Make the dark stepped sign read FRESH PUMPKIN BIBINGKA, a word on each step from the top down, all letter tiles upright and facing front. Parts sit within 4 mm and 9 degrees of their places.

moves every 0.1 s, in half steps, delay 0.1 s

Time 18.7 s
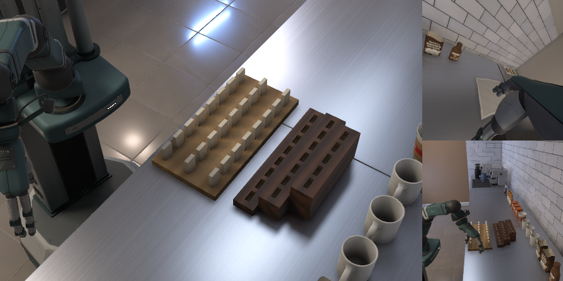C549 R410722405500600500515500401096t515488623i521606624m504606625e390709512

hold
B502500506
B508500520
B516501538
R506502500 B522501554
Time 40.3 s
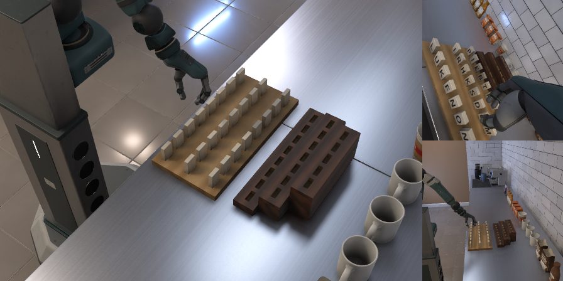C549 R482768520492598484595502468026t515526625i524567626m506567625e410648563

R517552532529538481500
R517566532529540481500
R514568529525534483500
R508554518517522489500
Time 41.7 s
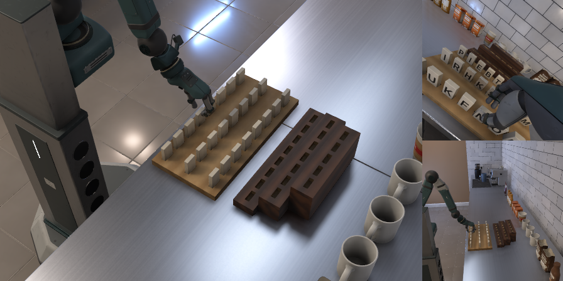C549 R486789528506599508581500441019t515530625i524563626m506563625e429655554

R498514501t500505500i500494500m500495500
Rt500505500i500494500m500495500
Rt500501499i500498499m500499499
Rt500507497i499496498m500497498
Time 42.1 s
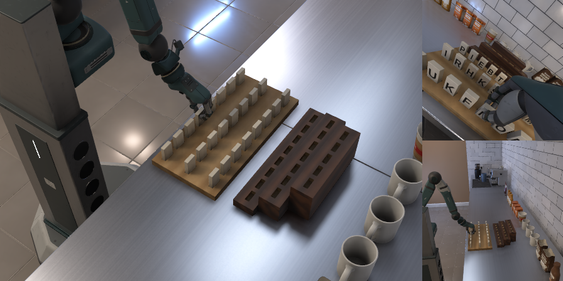C549 R487792528506599508581500441009t515534625i524557626m506558626e432657552

Rt501513495i498494497m500495497
Rt502517494i498492497m500493497
hold
hold
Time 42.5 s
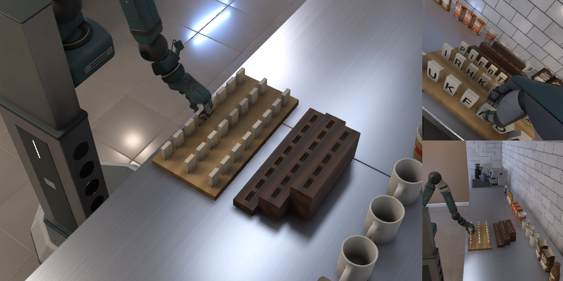C549 R487792528506599508581500441008t515535624i524557625m506558625e432657552

R500488500
R502474499
R507452495
R516436487
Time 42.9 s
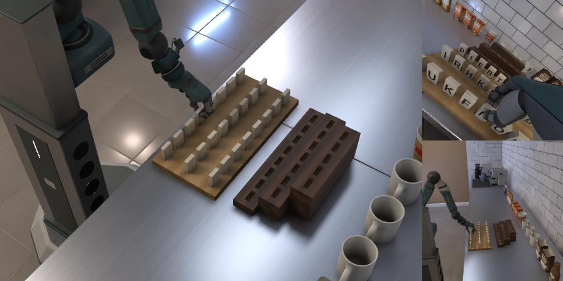C549 R487788528506599508581500441007t515535624i524557625m507558625e427654555

R538434471498500501500
R559442458
R577458446499500503500
R585472439
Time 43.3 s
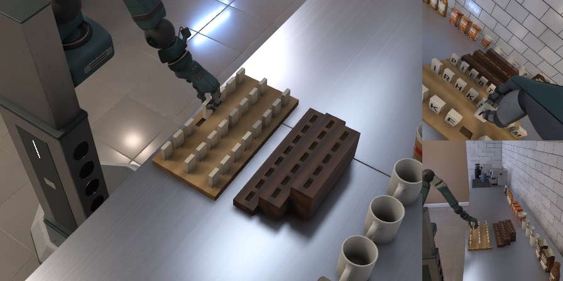C549 R494776523506600507581500441007t515535624i524557625m507558625e422652557

R586486436498500501500
R586496436
R588506435497500499500
R588514435
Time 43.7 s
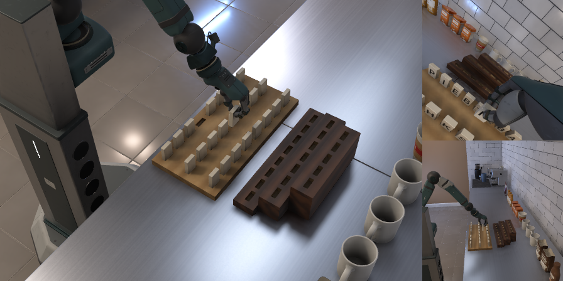C549 R515773508504600507581501441007t515535624i524557625m507558625e435659549

R586524436
R581530438497500499500
R571538447
R556542457
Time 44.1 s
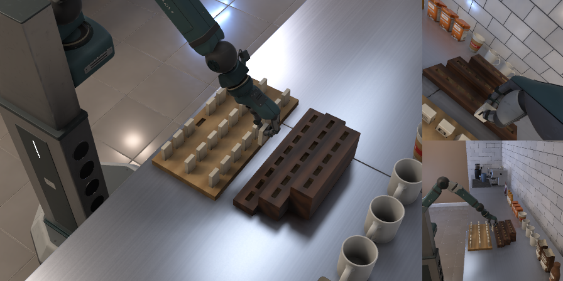C549 R531777497504600506581501441007t515535624i524557625m507558625e445669543

R535538475
R515530489
R503520497
R500510500500500500500
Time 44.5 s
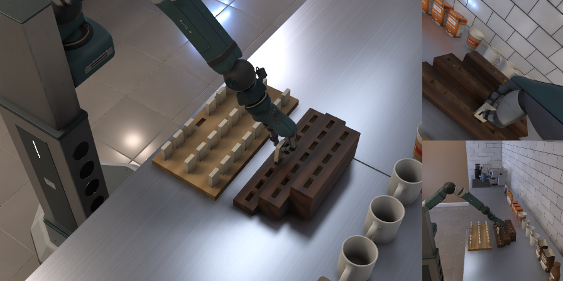C549 R539785491504600506581500441007t515535624i524557625m507558625e452678538

R500506500
R500502500
hold
hold
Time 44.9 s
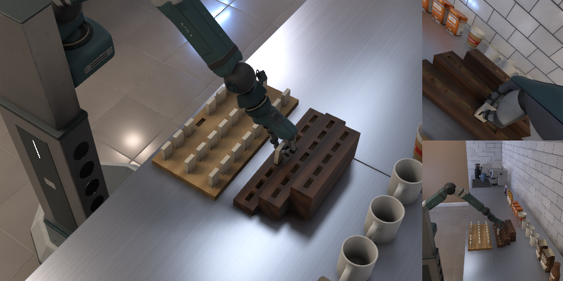C549 R539786491504600506581500441007t515535624i524557625m507558625e453679537

hold
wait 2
R498502501502504495500
R498506501503508492500
R498508501502506495500
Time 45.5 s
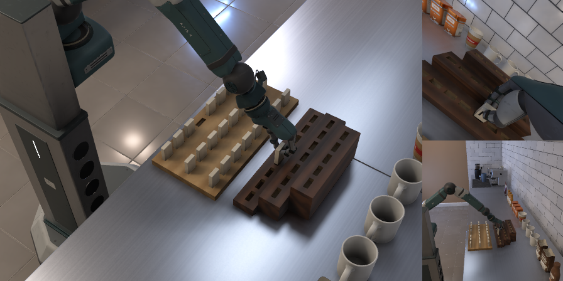C549 R539787491506600506579499439007t515535624i524557625m507558625e453679537

R500510500
R500510500
R500510500
R500506500
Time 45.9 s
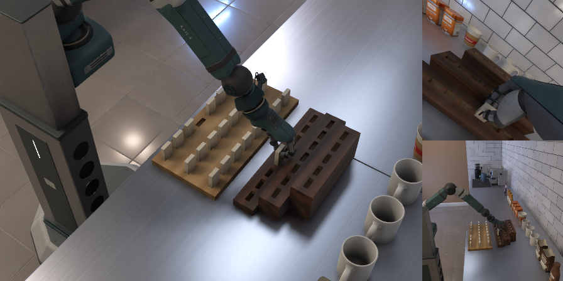C549 R539789491507600507578498438007t515535624i524557625m507558625e453680537

R500502500
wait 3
R500504500t501508498i499496499m499496499
R500508500t500499500i500499500m500499500
Rt500498500i500502500m500502500
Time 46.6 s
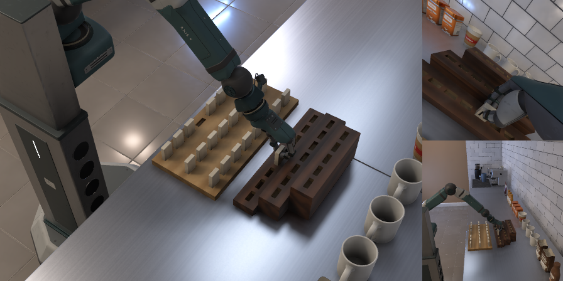C549 R539790491507600507578498438008t515535624i524557625m507558625e454680537

Rt500496500i500504500m500504500
Rt500493500i500510500m500509500
Rt500493500
Rt500496500
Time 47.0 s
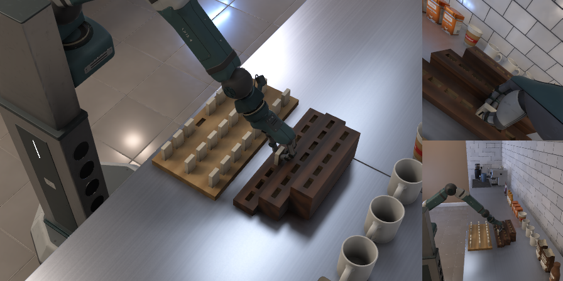C549 R539790491507600507578498438017t515531624i524562626m506563625e454681537

R500498500m500504500
R500488500
R498476501m500503501
R496462500
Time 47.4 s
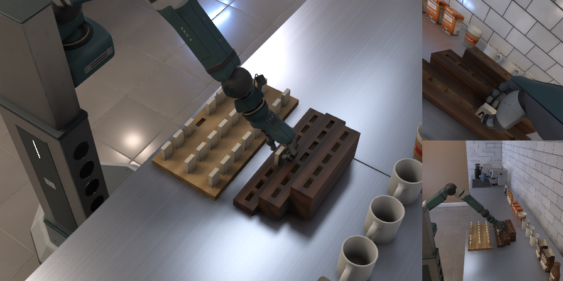C549 R539789491507600507578498438026t515526624i524568626m506567625e453680537

R481456497499500503500m500499500
R459462495497498503500m500499500
R436474492495498504500
R417486489494498507500
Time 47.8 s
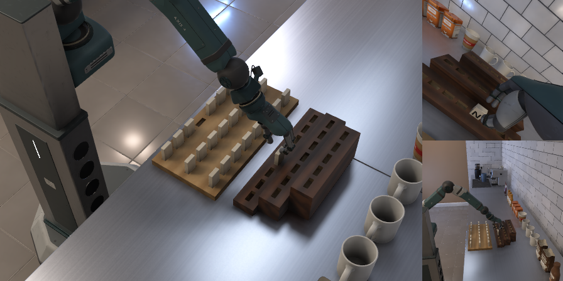C549 R533781490506600505579498438027t515526624i524568626m506568625e446672539

R408500486493496509500
R405510485491496510500
R410516487492496508500
R424520490494498507500
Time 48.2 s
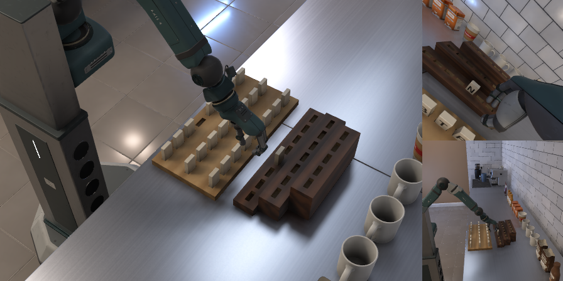C549 R514781487500600499580499440027t515526624i524568626m506568626e438665539

R444520491496498506500
R469518493
R485514495499500503500
R495508498
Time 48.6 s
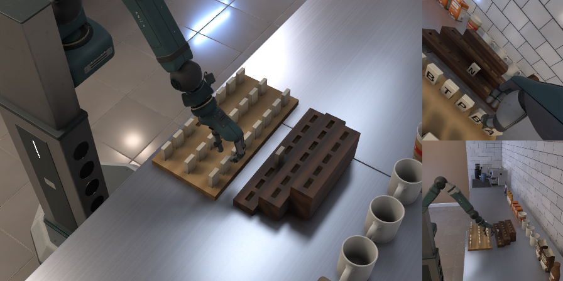C549 R504785486497600496581500441027t515526624i524568626m506568626e436665538

hold
hold
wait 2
R499514498t500504500i500494500m500495500
R499528498
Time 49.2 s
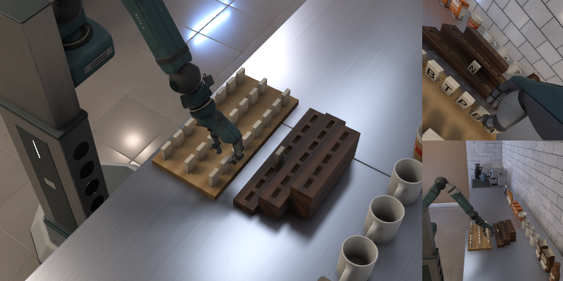C549 R503786485497600496581500441027t515526624i524568626m506568626e436665538

R499530498i500494500m500494500
R499524498t500504501i500493500m500494500
R498514501t500503501i500494500m500494500
Rt500504500i500493500m500494500
